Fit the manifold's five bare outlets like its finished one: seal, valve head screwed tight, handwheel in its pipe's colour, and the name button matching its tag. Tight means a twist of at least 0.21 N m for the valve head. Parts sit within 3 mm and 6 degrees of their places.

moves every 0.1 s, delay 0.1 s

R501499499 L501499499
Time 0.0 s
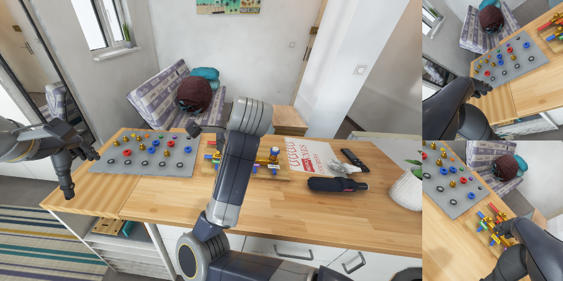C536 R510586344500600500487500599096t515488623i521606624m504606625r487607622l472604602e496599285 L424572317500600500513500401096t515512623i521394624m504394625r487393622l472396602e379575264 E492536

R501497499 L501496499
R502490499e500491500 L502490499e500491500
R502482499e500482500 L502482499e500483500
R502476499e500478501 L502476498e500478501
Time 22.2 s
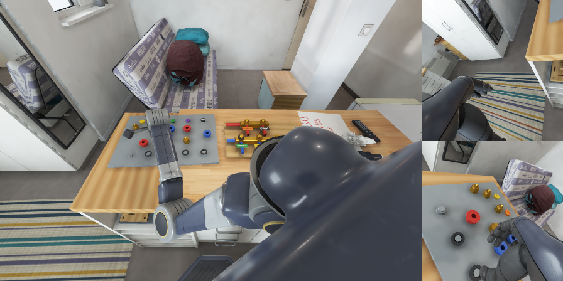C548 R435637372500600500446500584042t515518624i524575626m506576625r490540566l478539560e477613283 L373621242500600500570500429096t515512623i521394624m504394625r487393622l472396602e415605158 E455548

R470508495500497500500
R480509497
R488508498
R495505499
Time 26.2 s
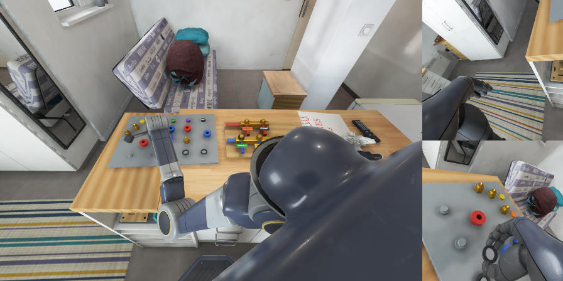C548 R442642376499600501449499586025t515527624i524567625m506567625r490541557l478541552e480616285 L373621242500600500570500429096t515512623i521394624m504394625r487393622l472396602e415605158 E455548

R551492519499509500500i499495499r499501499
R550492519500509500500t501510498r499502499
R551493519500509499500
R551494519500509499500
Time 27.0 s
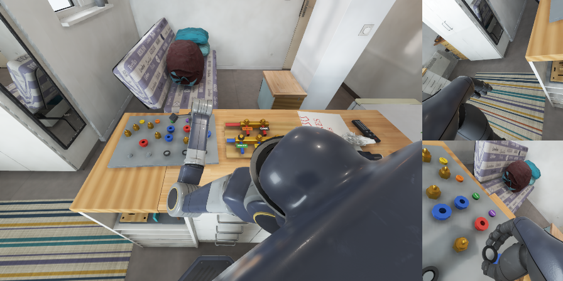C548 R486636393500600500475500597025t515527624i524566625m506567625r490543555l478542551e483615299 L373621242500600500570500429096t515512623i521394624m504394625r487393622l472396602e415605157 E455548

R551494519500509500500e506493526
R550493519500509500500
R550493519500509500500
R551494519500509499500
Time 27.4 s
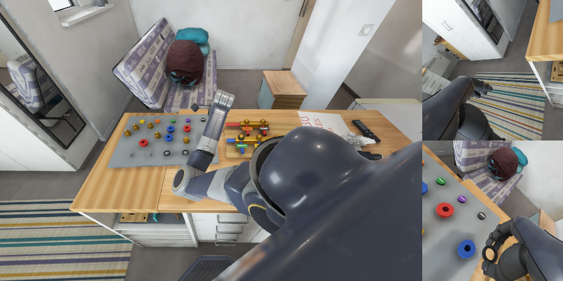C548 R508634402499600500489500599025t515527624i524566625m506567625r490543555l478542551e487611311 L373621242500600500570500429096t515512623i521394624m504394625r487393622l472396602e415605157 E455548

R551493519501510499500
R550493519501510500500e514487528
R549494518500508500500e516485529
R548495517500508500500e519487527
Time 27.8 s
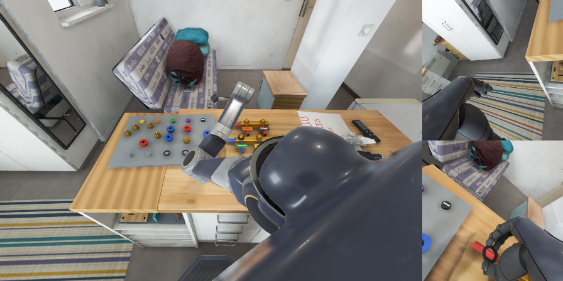C548 R530631411499600499503501600025t515527624i524566625m506567625r490543555l478542551e494605324 L373621242500600500570500429096t515512623i521394624m504394625r487393622l472396602e415605157 E455548

R543497516501507500500e520489522
R537499513501504500500e519491518
R528502510e516494514
R519505507
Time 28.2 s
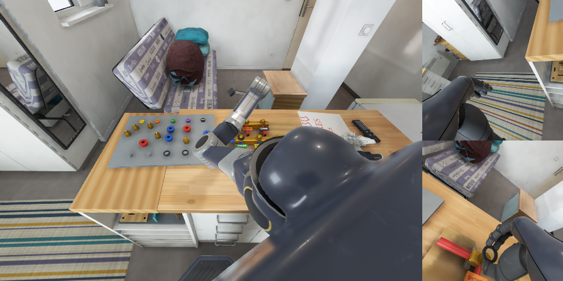C548 R547631417499600500509500600025t515527624i524566625m506567625r490543555l478542551e502601333 L373621242500600500570500429096t515512623i521394624m504394625r487393622l472396602e415605157 E455548

R511504503
R505501500
hold
hold
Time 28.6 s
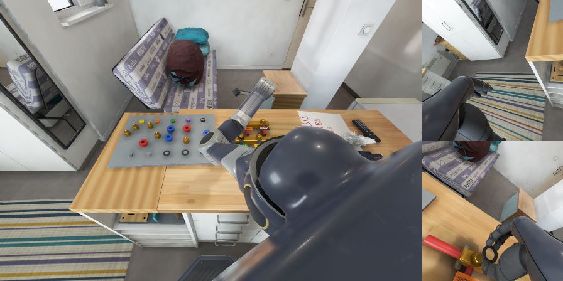C548 R550632418499600500509500600025t515527624i524566625m506567625r490543555l478542551e504601334 L373621242500600500570500429096t515512623i521394624m504394625r487393622l472396602e415605157 E455548

hold
hold
R499499499
R499499498
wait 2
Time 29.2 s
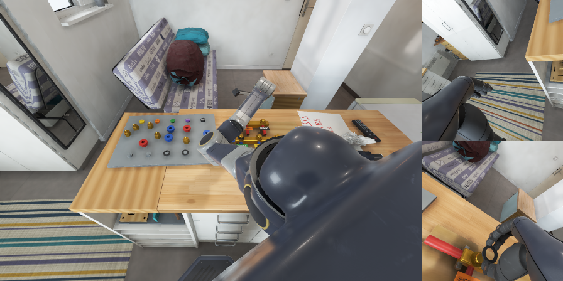C548 R549632418499600500509500600025t515527624i524566625m506567625r490543555l478542551e504601334 L373621242500600500570500429096t515512623i521394624m504394625r487393622l472396602e414605157 E455548

hold
R500506499t500508498i499496499m500496499
R500513499t500507498m500497499
R500516499t500506499i499497499
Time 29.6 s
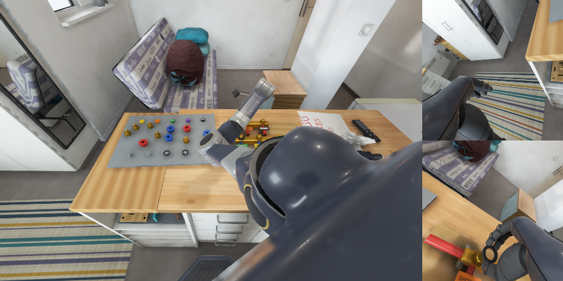C548 R549635418499600500509500600025t515527624i524566625m506567625r490543555l478542551e504602333 L373621242500600500570500429096t515512623i521394624m504394625r487393622l472396602e415605157 E455548

R501516499500501499500m500498499r500500501
R501512499t500506499i500497499l501500501
R500509499500500500500t500506499m500498500r500499501
R501506499t500505499r500499501l501499501
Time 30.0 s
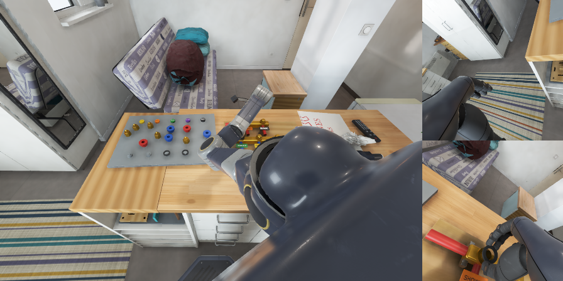C548 R549641418500600500510500599026t514526624i524567625m506568625r490543556l478542551e505605331 L373621242500600500570500429096t515512623i521394624m504394625r487393622l472396602e415605157 E455548

R501505499i500498500r500499501l500499501
R501504499r500500501
R500504499
R500504499r500500501
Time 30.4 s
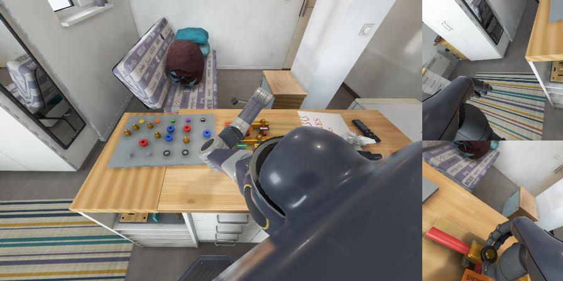C548 R549643418500600500510500600026t514526624i524567625m506568625r490542558l478541552e505606330 L373621242500600500570500429096t515512623i521394624m504394625r487393622l472396602e414605157 E455548

R500504499l501500501
R501502499
hold
hold
Rt501503499m500498499
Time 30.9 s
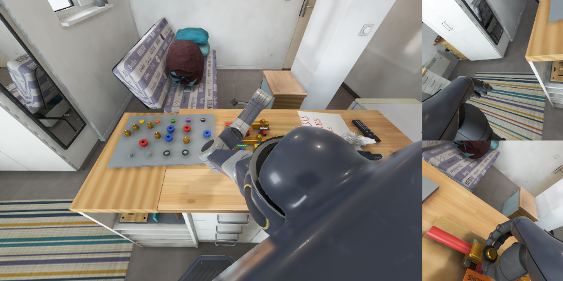C548 R549644418500600500510500600026t514527624i524567625m506568625r490542559l479541553e505606330 L373621242500600500570500429096t515512623i521394624m504394625r487393622l472396602e415605157 E455548

Rt500501500i500499500m500499500
Rt500499500i500501500m500501500
Rt500498500i500502500m500502500
Rt500497500i500504500m500504500
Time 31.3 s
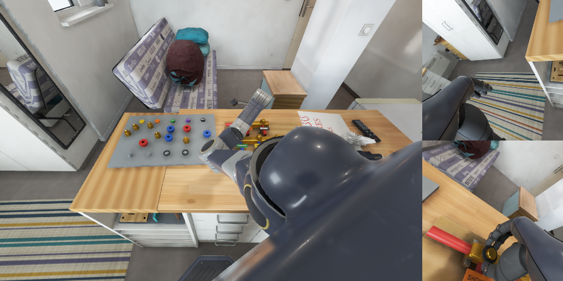C548 R549644418500600500510500600029t514525624i524568626m506569625r490542559l479541553e505606330 L373621242500600500570500429096t515512623i521394624m504394625r487393622l472396602e415605157 E455548

Rt500496500i500504500m500505500
Ri500504500m500503500
Rr500499503l500500502
Rt500498500r500498503
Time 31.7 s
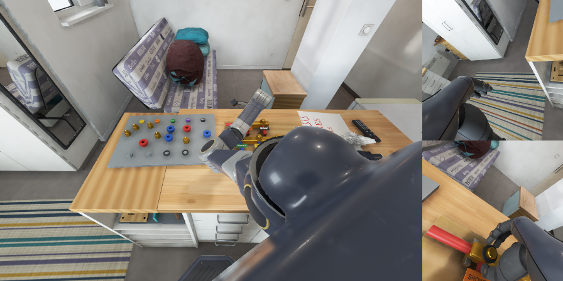C548 R549644418500600500510500600037t514522624i524573626m506573625r490542559l479541554e505606330 L373621242500600500570500429096t515512623i521394624m504394625r487393622l472396602e414605157 E455548

Rr500498504
R500497499t501499500i499500500r500498503l500500502
R500492499r500500502
R500485499r500500502
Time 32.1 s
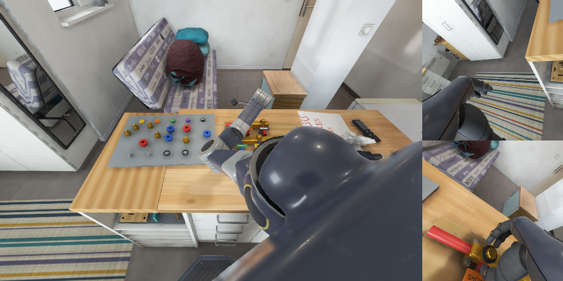C548 R549643417500600500510500600038t515521624i524573626m506573625r490539563l478541556e505606330 L373621242500600500570500429096t515512623i521394624m504394625r487393622l472396602e414605157 E455548

R496477497500499500500r500500502l500500502
R488471494500498500500r500500502e489490502
R475472488500496500500e482494495
R463478482500493500500t500498500i500502500m500502500l501498502e478501487
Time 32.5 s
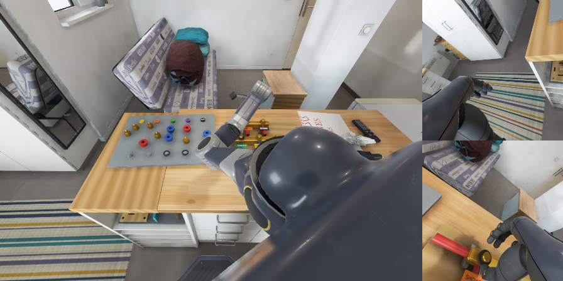C548 R543632415500600500507500600038t515521624i523573626m506573625r490540566l478541558e500603330 L373621242500600500570500429096t515512623i521394624m504394625r487393622l472396602e414605157 E455548

R457487478500492500500e477507480
R454495477499492500500l500499501e479509476
R454501478499491501500e481511474
R455504478500491501500e484512472
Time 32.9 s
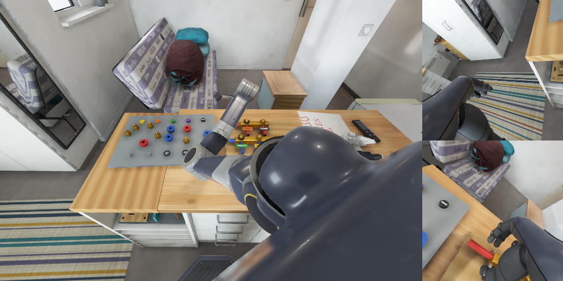C548 R523629406500600500494500600041t515519624i524575626m506575625r490540566l478539560e491607320 L373621242500600500570500429096t515512623i521394624m504394625r487393622l472396602e415605157 E455548

R455506478500491500500l501500500e486512471
R454506478499491500500
R454505478499492501500
R454505478500492501500
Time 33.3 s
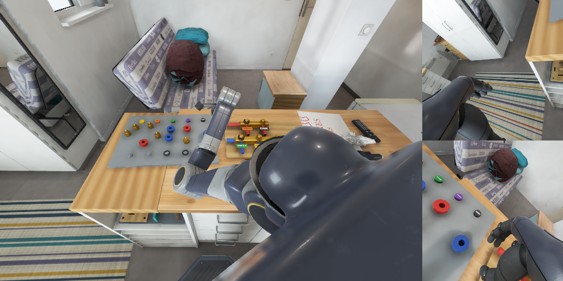C548 R502631396500600500481500598042t515519624i524575626m506575625r490540566l479539560e485613306 L373621242500600500570500429096t515512623i521394624m504394625r487393622l472396602e415605157 E455548

R455505479500491500500
R455505479500491500500e493505475
R455505478499491500500
R455505478499492500500
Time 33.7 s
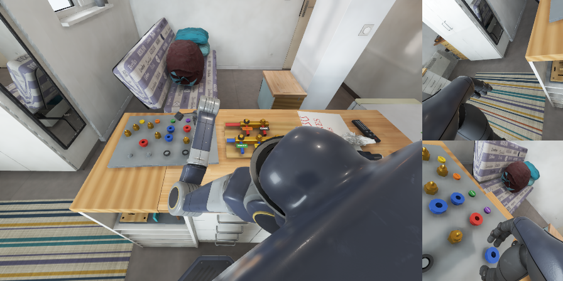C548 R481634387501600500467500595042t515519624i524575626m506575625r490540566l479539560e483616295 L373621242500600500570500429096t515512623i521394624m504394625r487393622l472396602e415605158 E455548

R455506479500492501500
R455506479500491501500
R457506479500492500500e497500483
R460507481500493500500e496499485
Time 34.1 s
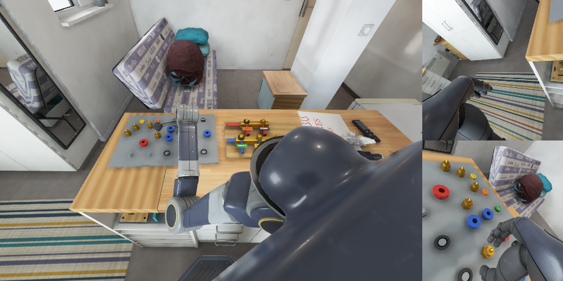C548 R461637377501600500456500590042t515519624i524575626m506575625r490540566l479539560e482618286 L373621242500600500570500429096t515512623i521394624m504394625r487393622l472396602e415605158 E455548

R466507484500495501500
R473508487500497501500
R481509491
R489509494
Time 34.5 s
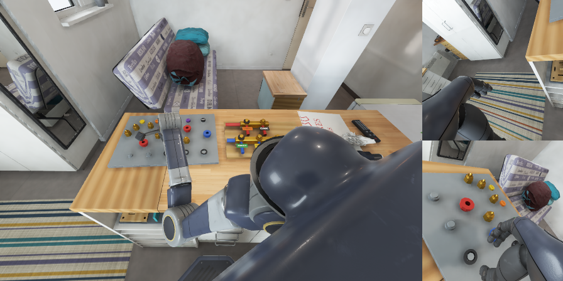C548 R448640372500600500451500587042t515519624i524575626m506575625r490540566l479539560e483618281 L373621242500600500570500429096t515512623i521394624m504394625r487393622l472396602e415605158 E455548

R496505497
hold
hold
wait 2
R503500501
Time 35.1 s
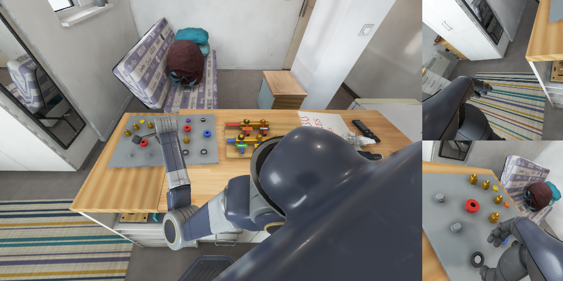C548 R447642371500600500451500587042t515519624i524575626m506575625r490540566l479539560e483619281 L373621242500600500570500429096t515512623i521394624m504394625r487393622l472396602e415605158 E455548

hold
hold
hold
R501507499
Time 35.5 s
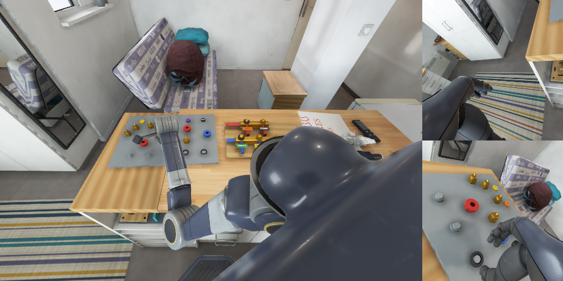C548 R447642371500600500451500587042t515519624i524575626m506575625r490540566l479539560e483619281 L373621242500600500570500429096t515512623i521394624m504394625r487393622l472396602e415605158 E455548

R501515499
R501518499
R501518499
R502516499
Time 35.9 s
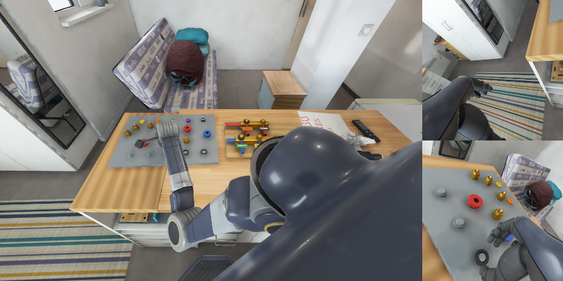C548 R447649371500600500451500587042t515519624i524575626m506575625r490540566l479539560e486621279 L373621242500600500570500429096t515512623i521394624m504394625r487393622l472396602e415605158 E455548

R502513499t500504500i500495500m500495500
R501510500t500510500i500494500
R501506500t500504500i500494500m500495500
R501503500500499500500t500503500i500494500m500495500
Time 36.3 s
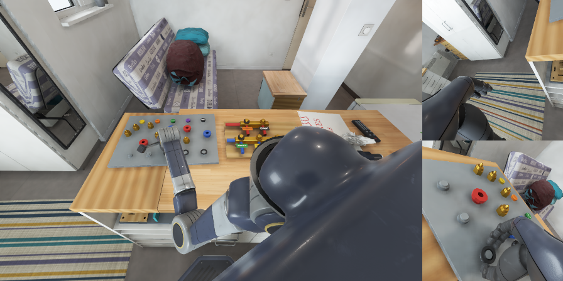C548 R447654371500600500451500587030t515525624i524570626m506571625r490540566l479539560e488622279 L373621242500600500570500429096t515512623i521394624m504394625r487393622l472396602e415605158 E455548

Ri500498500m500498500
Rt500504499i500498499m500498499
R502499500t501508499i500497499m500497499r500500497l500500497
R502499500500501500500t500504499i500498499m500499499
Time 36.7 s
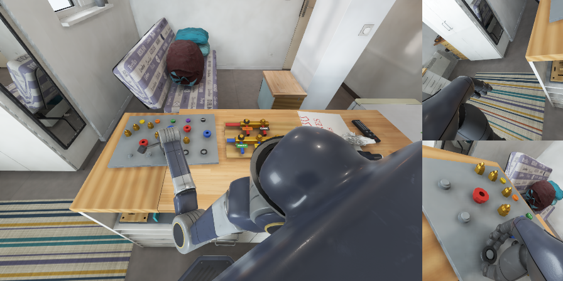C548 R447654371500600500450500587027t515526624i524567625m506568625r490540565l479539559e488623279 L373621242500600500570500429096t515512623i521394624m504394625r487393622l472396602e415605158 E455548

Rt500504499i500497499m500498499r500500497
Rt500505499m500497499r500500497l500500498
Rt500506499r500500497l501501498
R501499500t500507499i499497500l501501498
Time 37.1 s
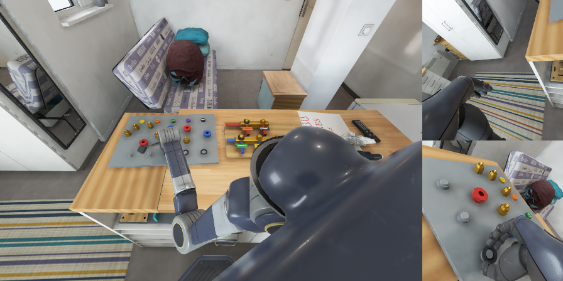C548 R447654371500600500451500587026t515526624i524567625m506568625r490540561l479539556e488623279 L373621242500600500570500429096t515512623i521394624m504394625r487393622l472396602e415605158 E455548

R501493500m500497499r500500497l501501498
R503487500t501507499i499496500m500496499l500500498e492494501
R511481501t501508498i499495499m500495499r500501498l500500498
R521477503500501500500r500501498l500500498
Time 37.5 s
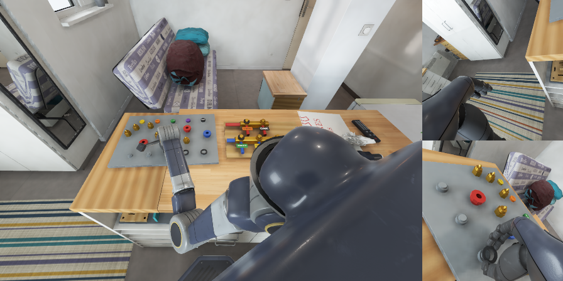C548 R449649371500600500451500587026t515527624i523566626m506568625r490540558l479540553e486621279 L373621242500600500570500429096t515512623i521394624m504394625r487393622l472396602e415605158 E455548

R534479505499504500500t500509498i500495499l500501498
R545483507499507500500r500501499
R551487508500509500500l500501499
R552490507500510500500t500510498i499495499m500495499r499501499
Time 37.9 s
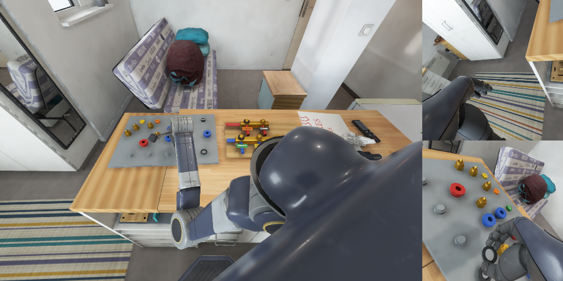C548 R466641374500600500460500592025t515527624i524566626m506567625r491541557l478541551e488622282 L373621242500600500570500429096t515512623i521394624m504394625r487393622l472396602e415605158 E455548

R551492507500510500500m500494498r499501499e503501508
R551493508500510500500r499502499
R551493508500510500500t501511497
R552493508500510500500i499495498
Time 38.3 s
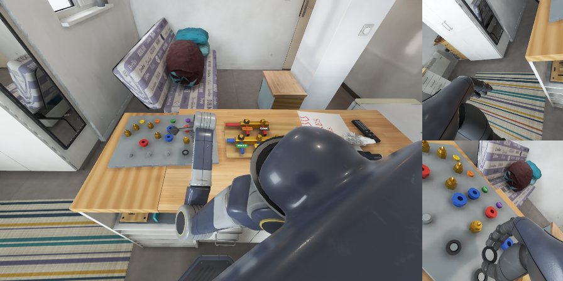C548 R489638377500600500474500597025t515527624i524566626m506567625r490543556l478542551e490623286 L373621242500600500570500429096t515512623i521394624m504394625r487393622l472396602e415605158 E455548

R551492507500510499500
R551493507499510499500
R551493508500510500500e498493523
R551492508500510500500
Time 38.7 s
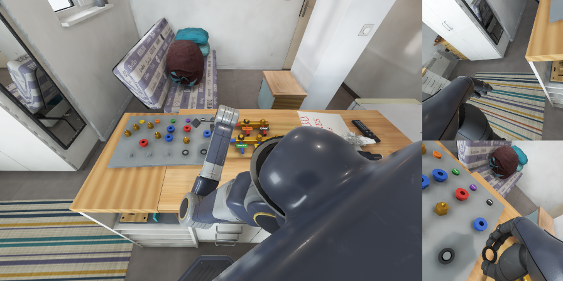C548 R511635380500600500490500599025t515527624i523566625m506567625r490543556l478542551e490621294 L373621242500600500570500429096t515512623i521394624m504394625r487393622l472396602e415605158 E455548

R551492507500510500500
R551493507500510500500
R551493507500510499500
R551493508500510499500
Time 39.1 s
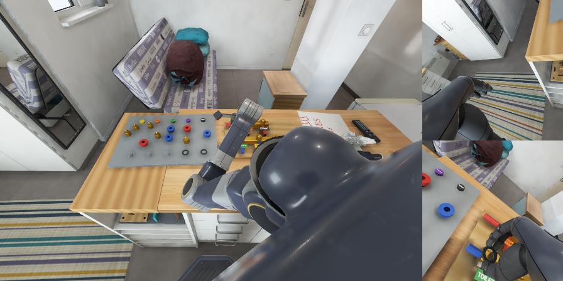C548 R534632384500600500505500600025t515527624i523566625m506567625r490543556l478542551e493618307 L373621242500600500570500429096t515512623i521394624m504394625r487393622l472396602e415605158 E455548

R549494507500509500500
R546496506500508500500e512489527
R539498505501506500500e512490522
R532500504501504500500
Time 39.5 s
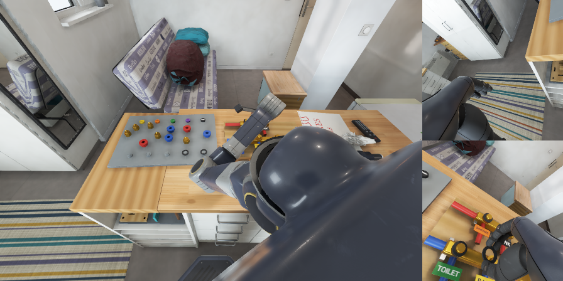C548 R553630387499600500517501599025t515527624i523566625m506567625r490543556l478542551e499613319 L373621242500600500570500429096t515512623i521394624m504394625r487393622l472396602e415605157 E455548

R524503503
R516504502
R507503500
R502501499
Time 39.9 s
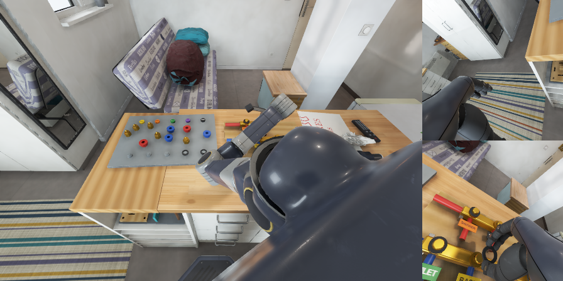C548 R561631388499600500519500598025t515527624i523566625m506567625r490543556l478542551e503613323 L373621242500600500570500429096t515512623i521394624m504394625r487393622l472396602e415605157 E455548

R500500499500500499500
hold
R500501499
R500507499t500509498i500496499m500496498
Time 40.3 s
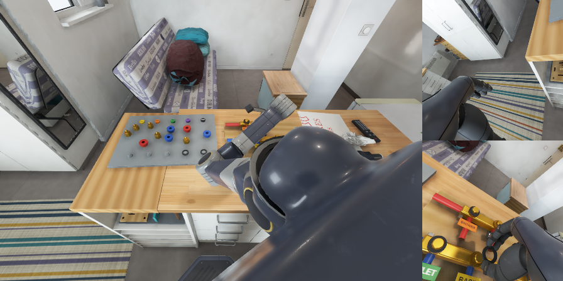C548 R561632388500600500519500598025t515527624i523566625m506567625r490543556l478542551e503613322 L373621242500600500570500429096t515512623i521394624m504394625r487393622l472396602e415605157 E455548

R500513499t500508499i500497500m500496499
R500516499t500507499
R500516499m500496499r500500501l500500501
R500512500t500506498
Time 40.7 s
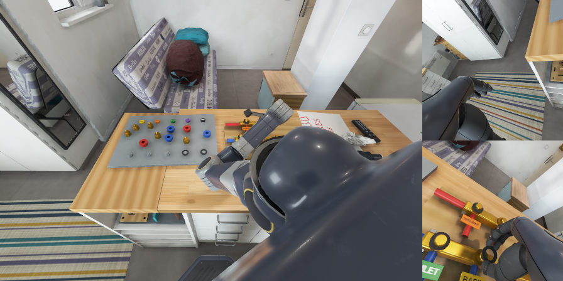C548 R560638388500600500518500598025t515527624i524566626m506568625r490543556l478542551e503616318 L373621242500600500570500429096t515512623i521394624m504394625r487393622l472396602e415605157 E455548

R501509499
R501507499i499497499r500500501
R501506499t500506499m500497499l501499501
R501504500
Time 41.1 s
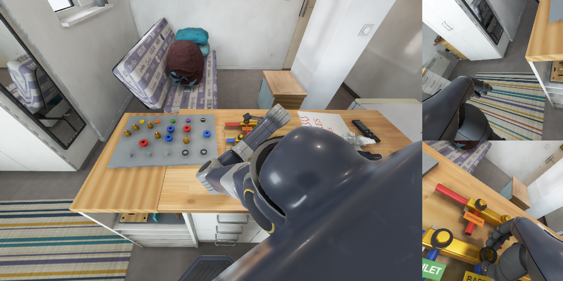C548 R560642388500600500518500598026t515526624i524566625m506567625r490543558l478541552e503617317 L373621242500600500570500429096t515512623i521394624m504394625r487393622l472396602e415605157 E455548

R501504499i500498499
R501504499r500499501
R500504499
hold
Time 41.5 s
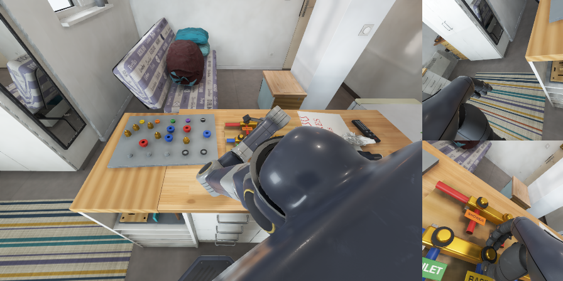C548 R560644388500600500519500598026t515526624i524566625m506568625r490542558l478541553e503618316 L373621242500600500570500429096t515512623i521394624m504394625r487393622l472396602e415605157 E455548

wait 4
R500500499
hold
hold
Rt500503499i500499500m500498499
Rt501500500i500499500m500499500
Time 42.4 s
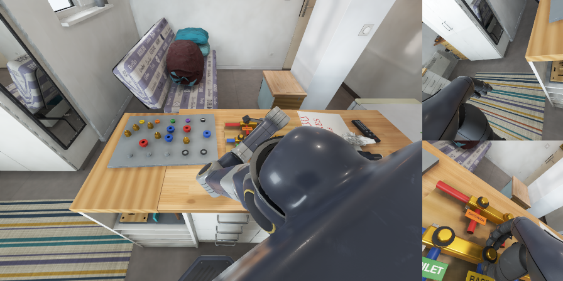C548 R560644388500600500519500598026t515527624i524567625m506568625r490542559l478541553e503618315 L373621242500600500570500429096t515512623i521394624m504394625r487393622l472396602e415605158 E455548

R500500499t500498500i500502500m500501500
Rt500497500i500503500m500503500
Rt500496500i500504500m500504500
Rt500496500i500504500m500504500
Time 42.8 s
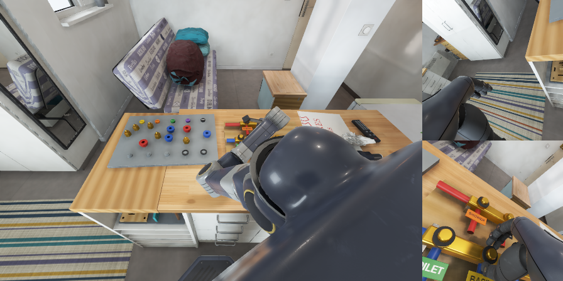C548 R560644388500600500519500598032t515523624i524570625m506571625r490542559l478541553e503618315 L373621242500600500570500429096t515512623i521394624m504394625r487393622l472396602e415605158 E455548

R501500499r500500501l500500501
Ri500502500r500499503
Rr500498503l500499502
R501499499r500498504
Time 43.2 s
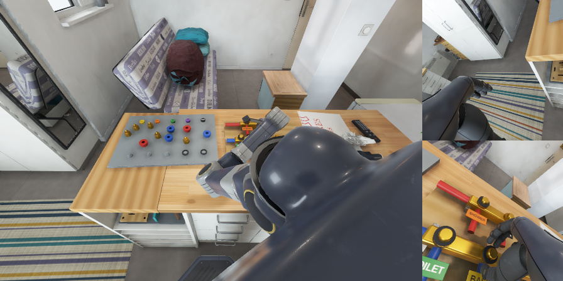C548 R560644388500600500519500598037t515521624i524572625m506573625r490540561l478540554e503618315 L373621242500600500570500429096t515512623i521394624m504394625r487393622l472396602e415605157 E455548

R500495499l501498503e497496504
R500489499r500500502l501498503
R497481499500499500500r500500502
R491472498500498500500l500500502
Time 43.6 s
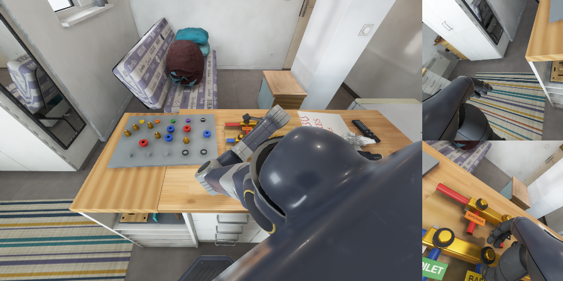C548 R559639387501600500518500598037t515521624i524573625m506573625r490539564l479538557e502616317 L373621242500600500570500429096t515512623i521394624m504394625r487393622l472396602e415605157 E455548

R479471495500496500500r500501502
R464477493500492501500
R454487491500490501500t500497500i500503500m500502500l500501501
R450496490500490500500e482506475
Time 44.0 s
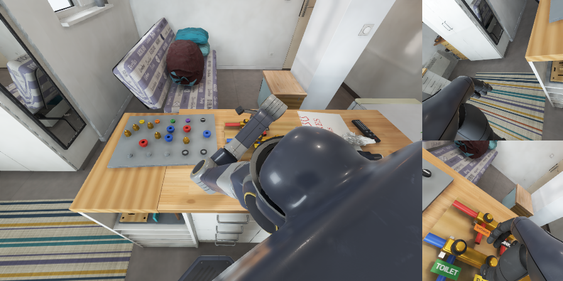C548 R544630385500600500508500600038t515520624i524573625m506574625r490540566l479538559e497616314 L373621242500600500570500429096t515512623i521394624m504394625r487393622l472396602e415605157 E455548

R449503490500490500500t500498500e484508471
R450505490499489500500e488509470
R450506490499489500500e492508470
R450506490500489501500e494507471
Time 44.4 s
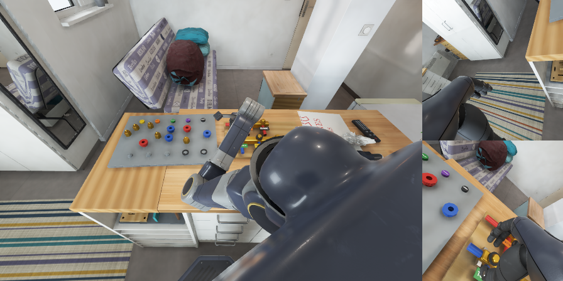C548 R522632381501600500491500600042t515518624i524576625m506575625r490540566l478539559e491620301 L373621242500600500570500429096t515512623i521394624m504394625r487393622l472396602e415605158 E455548

R450506490500489501500
R450506490500490501500
R450506491500490501500
R450506491500489500500
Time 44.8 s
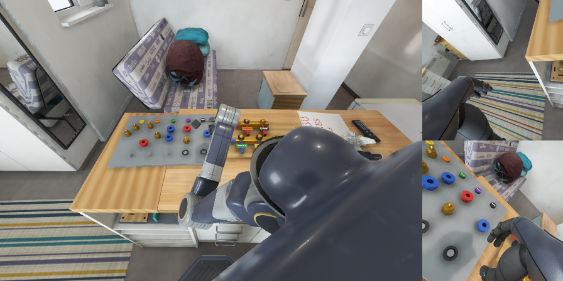C548 R499634377500600500475500597042t515518624i524576625m506575625r490540566l478539559e490623289 L373621242500600500570500429096t515512623i521394624m504394625r487393622l472396602e415605158 E455548

R451507491499489500500
R453507491500490501500e495499486
R458508492500492501500
R465509493500495500500
